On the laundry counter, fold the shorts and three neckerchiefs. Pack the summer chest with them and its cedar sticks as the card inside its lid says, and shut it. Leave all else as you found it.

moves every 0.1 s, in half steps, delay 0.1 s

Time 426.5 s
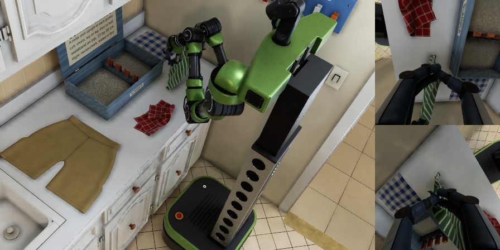C550 R568832656500599515540514409000t500494642i512507644m488507644e622842596 L535831623491599506418490556000t500503641i512498643m488495644e568830543

hold
hold
hold
hold
hold
hold
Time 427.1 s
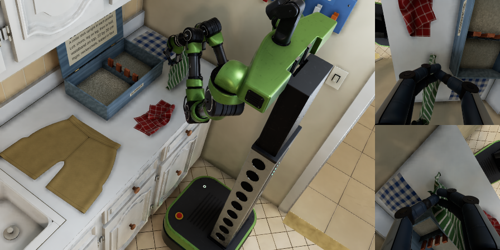C550 R568832656500599515540514409000t500494642i512507644m488507644e622842596 L535831623491599506418490556000t500503641i512498643m488495644e568830543

hold
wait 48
L500500500
R497492500 L497490503
R492480506 L493478508
R488470511 L489466509
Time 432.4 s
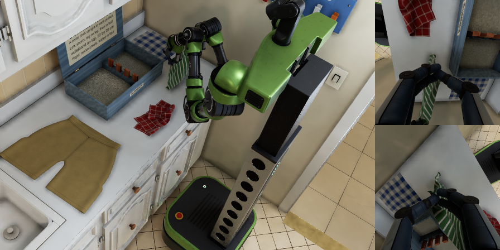C550 R568830656500599515540514409000t500494642i512507644m488507644e621842597 L534829623491599506418490556000t500503641i512498643m488495644e567829544

R488466511 L488462511
R491472508 L491464508
L495474503
R507500492 L501488496
R513512485 L508502491
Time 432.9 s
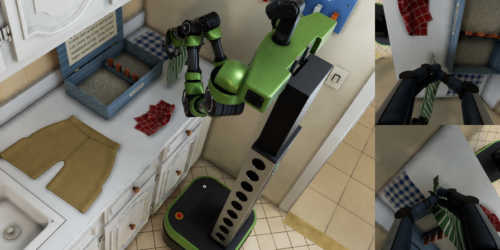C550 R566825658500599515540514409000t500494642i512507644m488507644e616840601 L532823625491599506418490556000t500503641i512498643m488495644e565826548

R521522479 L516516482
R525526474 L524524476
R525528474 L525528474
R522528474 L525528474500502500500
R520528477498500499500 L521528476
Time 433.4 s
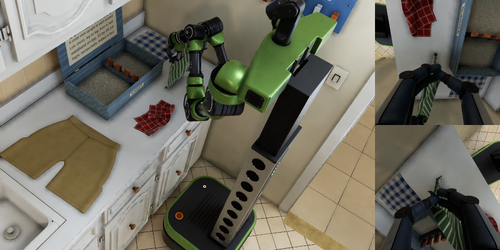C550 R571831653500599515540514409000t500494642i512507644m488507644e623843595 L536827621491599506418490556000t500503641i512498643m488495644e568830543

R520528480 L520530477498502499500
R520530480 L518530479498502499500
R520530480497500500500 L521530479498502496500
R518528479 L521530479
R518528479496500499500 L521530479500502497500
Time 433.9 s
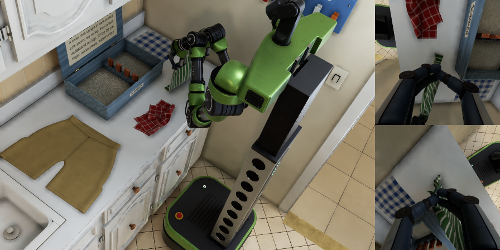C550 R575837649500599513540512409000t500494642i512507644m488507644e631845590 L541833616493600505418492557000t500503641i512498643m488495644e570834537

R520530477 L520530480498504499500
R520530480 L521530479
R521530479 L520530477498502499500
R520528480 L520530477
R520528477 L518530479
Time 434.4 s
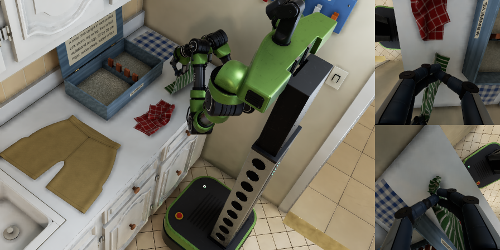C550 R579843645501599512540511409000t500494642i512507644m488507644e638846584 L545840612494600504419493559000t500503641i512498643m488495644e572837531

R518528479 L520530480
R518528479 L521530479
R520528480 L521530479
R521530479 L520528477
R521528479 L520528477
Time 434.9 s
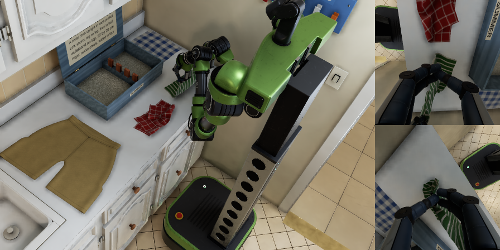C550 R583849641501599512540511409000t500494642i512507644m488507644e647846578 L549846608494600504419493559000t500503641i512498643m488495644e574840524

R520528480 L520528477
R520528480 L520530480
R517524483 L517526483
R513518485 L513520488
R508512491 L508512491
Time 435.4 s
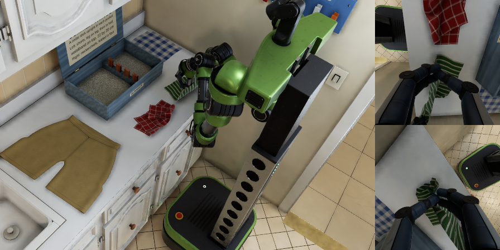C550 R587854637501599512540511409000t500494642i512507644m488507644e655845572 L553852604494600504419493559000t500503641i512498643m488495644e576842518

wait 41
Lm500512495
hold
Lt500487493i500510495
hold
hold
hold
hold
Lm500512494
hold
hold
hold
hold
hold
hold
hold
hold
hold
hold
R500500500 L501500498
R500492500e499490502 L501492498e500490500
R501476498e499474502 L501476498e500474500
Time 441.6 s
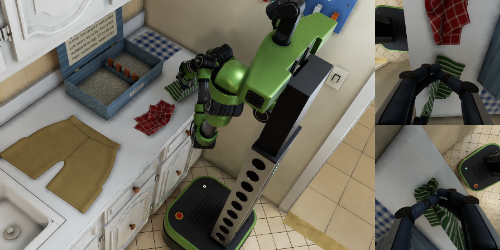C550 R587855637501599512540511409000t500494642i512507644m488507644e655845572 L553852604494600504419493559000t500503641i512498643m488496644e576842517

R500458497e499460502 L501458498e499458502
R500442497e495452503 L501442498e500450506
R501440498e495450503 L501440498e499448504
R501444498e496450502 L500444500e500448503
R501450498e499450502 L498450499e500450500
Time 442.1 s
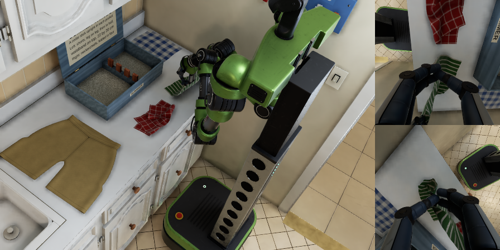C550 R587844637501599512540511409000t500494642i512507644m488507644e655835572 L554841604494600504419493559000t500503641i512498643m488496644e576832518

R501454498e500450500 L500454497e500450500
R501454498e500450500 L501454498e500450497
R501458498e503448497 L501458498e501450496
R501468498e507452495 L501470498e501456493
hold
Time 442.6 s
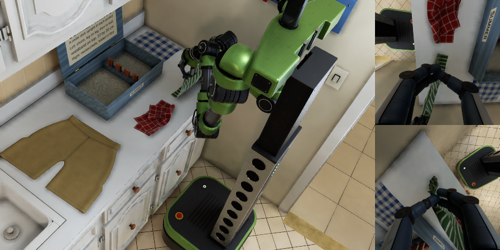C550 R587834637501599512540511409000t500494642i512507644m488507644e655824572 L553831604494600504419493559000t500503641i512498643m488496644e576821518

hold
R498502499
hold
hold
R501500498
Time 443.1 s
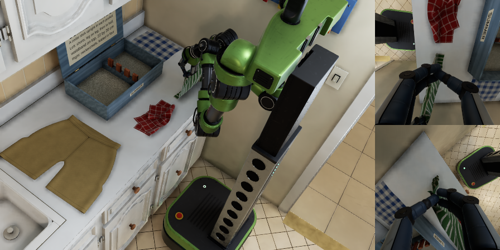C550 R587833637501599512540511409000t500494642i512507644m488507644e655822572 L553830604494600504419493559000t500503641i512498643m488496644e576820517

hold
R503496500 L501496498
R503490500498500499500 L503492500
R506480502 L507484501
R506472505498502499500 L511480502
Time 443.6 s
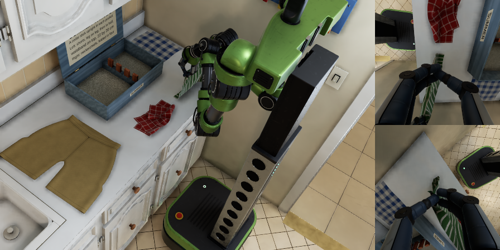C550 R588831637501599511540510409000t500494642i512507644m488507644e654822572 L554829604494600504419493559000t500503641i512498643m488496644e576820518

R509468505498502499500 L514474502
R508466507497504497500 L513474501
R509466505 L513472501
R508464507498502496500 L513472501
R507468504498502496500 L513476501
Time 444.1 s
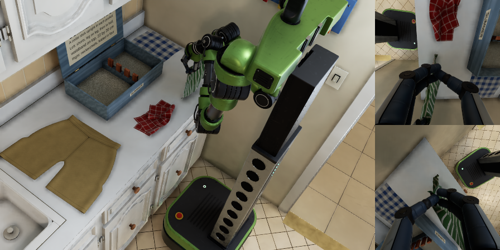C550 R589824638503599510538508408000t500494642i512507644m488507644e648823576 L556823604494600504419493559000t500503641i512498643m488496644e577818522

R507476504 L510480501
R504486501 L507488501
hold
R501498498
hold
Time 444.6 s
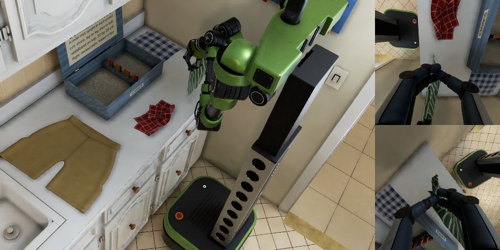C550 R590820639504600509538507408000t500494642i512507644m488507644e645823579 L558819605494600504419493559000t500503641i512498643m488496644e577818524

hold
hold
hold
hold
hold
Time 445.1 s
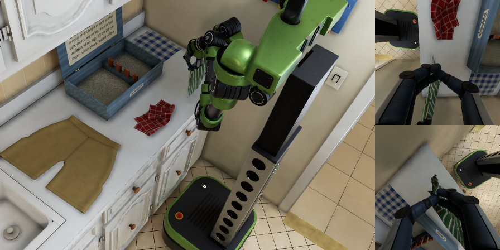C550 R590820639504600509538507408000t500494642i512507644m488507644e645823579 L558820605494600504419493559000t500503641i512498643m488496644e577818524

hold
hold
hold
hold
R499506502 L497506500
R496514502 L495512503
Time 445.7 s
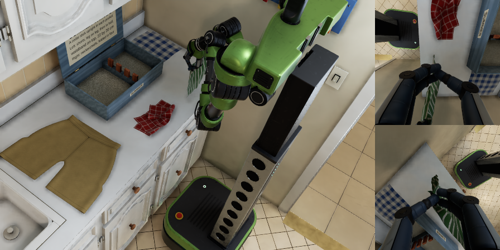C550 R590820639504599509538507408000t500494642i512507644m488507644e645823579 L558820605494600504419493559000t500503641i512498643m488496644e577818524

R493522505 L492520506
R491530508 L489526509
R488532511 L487528512
R487532512 L485528514
R484530512 L482528514
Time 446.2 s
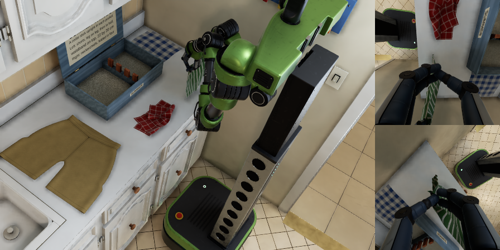C550 R588825641504600509538507408000t500494642i512507644m488507644e646823578 L556824607494600504419493559000t500503641i512498643m488496644e576818523

R485530514 L482528514
R485530514 L482528514
R484528515 L484528515
R481528515 L484526515
R481528515 L483526517
